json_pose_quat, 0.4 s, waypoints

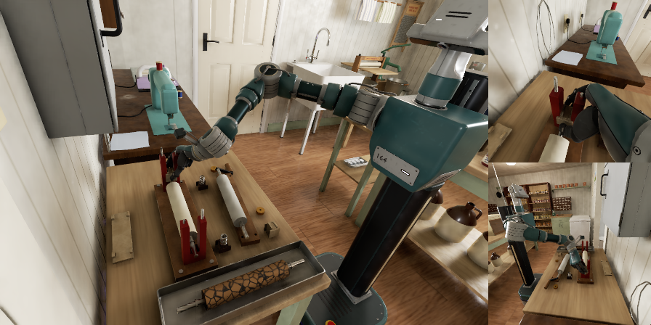R 660 -349 836, 53 -1 -85, -1 -100 0, 36, tips 15 21 124, 25 72 125, 6 72 126, -10 43 56, -22 42 51. Base. Camera 765 342 1339, -40 -74 -55, -90 42 10
{"arm": {"position": [0.660, -0.349, 0.836], "rotation": [0.002, 0.961, -0.003, 0.275], "gripper": 0.036, "thumb": [0.015, 0.021, 0.124], "index": [0.025, 0.072, 0.125], "middle": [0.006, 0.072, 0.126], "ring": [-0.010, 0.043, 0.056], "little": [-0.022, 0.042, 0.051]}, "base": [0.000, 0.000, 0.000]}

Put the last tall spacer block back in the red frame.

{"arm": {"position": [0.649, -0.349, 0.856], "rotation": [0.002, 0.961, -0.004, 0.275], "gripper": 0.041, "thumb": [0.015, 0.018, 0.124], "index": [0.024, 0.074, 0.125], "middle": [0.006, 0.075, 0.125], "ring": [-0.010, 0.040, 0.059], "little": [-0.021, 0.040, 0.056]}}
